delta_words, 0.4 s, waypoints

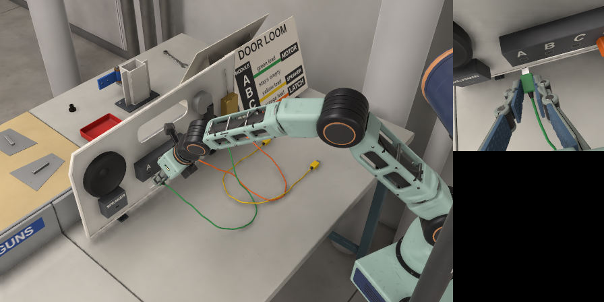R -184 957 988, -43 82 37, 65 0 76, 19. Base. Camera 1113, 0 65 76, 100 0 0

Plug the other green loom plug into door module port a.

R left 6 up 3 away 8 tipaway 0 close 18 B500500500
